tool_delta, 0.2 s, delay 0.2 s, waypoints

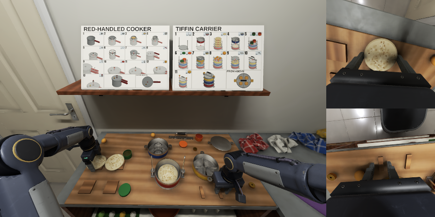R 274 614 273, 0 100 0, -100 0 1, 36. L -395 622 432, 0 100 0, -13 0 99, 95. Base. Head 0 31. Camera 652, 0 51 86, 100 0 0

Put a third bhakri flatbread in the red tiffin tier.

R501501500500500500500 L495500467500500500499 B500500500 E499501
